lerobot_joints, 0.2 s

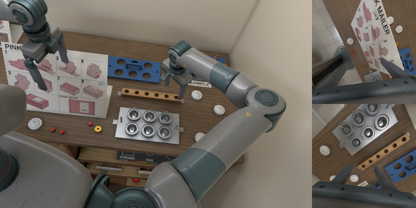R joints 94 37 -105 97 -96 77 -88, 660 -216 128, 11 -6 -99, 50 87 0, 82. L joints 91 46 -71 132 104 -104 -1, 435 201 290, 0 0 -100, 100 0 0, 128. Torso joints 790. Base. Camera 25 -244 950, 54 8 -84, 32 -94 12
{"right_j1.pos": 93.7, "right_j2.pos": 36.6, "right_j3.pos": -104.5, "right_j4.pos": 97.2, "right_j5.pos": -96.4, "right_j6.pos": 77.1, "right_j7.pos": -88.1, "right_grip.pos": 64, "left_j1.pos": 91.3, "left_j2.pos": 45.9, "left_j3.pos": -71.2, "left_j4.pos": 132.4, "left_j5.pos": 104.3, "left_j6.pos": -103.6, "left_j7.pos": -1.5, "left_grip.pos": 100, "t1.pos": 789.7, "forward.pos": 0.0, "left.pos": 0.0, "turn_left.pos": 0.0}

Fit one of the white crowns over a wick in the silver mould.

{"right_j1.pos": 92.7, "right_j2.pos": 37.8, "right_j3.pos": -105.1, "right_j4.pos": 88.8, "right_j5.pos": -99.3, "right_j6.pos": 74.8, "right_j7.pos": -96.6, "right_grip.pos": 64, "left_j1.pos": 91.3, "left_j2.pos": 45.9, "left_j3.pos": -71.2, "left_j4.pos": 132.4, "left_j5.pos": 104.3, "left_j6.pos": -103.6, "left_j7.pos": -1.5, "left_grip.pos": 100, "t1.pos": 789.7, "forward.pos": 0.0, "left.pos": 0.0, "turn_left.pos": 0.0}
